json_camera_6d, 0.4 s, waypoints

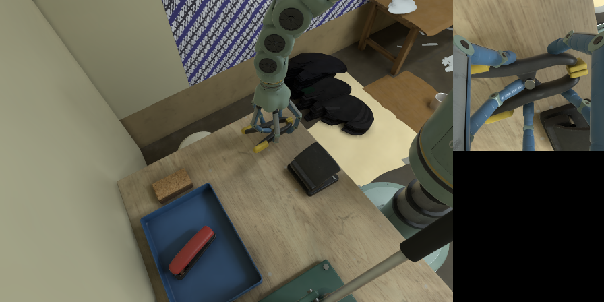R 139 -65 866, 14 52 84, 68 57 -47, 66, tips 0 -35 191, 45 -15 191, 28 39 191, -20 28 191, -9 -3 184. Camera 774, -13 -52 -84
{"arm": {"position": [0.139, -0.065, 0.866], "rotation": [0.723, -0.634, 0.273, 0.676, 0.571, -0.465], "gripper": 0.066, "thumb": [0.000, -0.035, 0.191], "index": [0.045, -0.015, 0.191], "middle": [0.028, 0.039, 0.191], "ring": [-0.020, 0.028, 0.191], "little": [-0.009, -0.003, 0.184]}}

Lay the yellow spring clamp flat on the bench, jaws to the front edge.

{"arm": {"position": [0.138, -0.058, 0.885], "rotation": [0.688, -0.658, 0.305, 0.714, 0.541, -0.444], "gripper": 0.052, "thumb": [0.000, -0.013, 0.185], "index": [0.017, -0.005, 0.185], "middle": [0.007, 0.017, 0.185], "ring": [-0.002, 0.001, 0.181], "little": [-0.006, 0.001, 0.182]}}
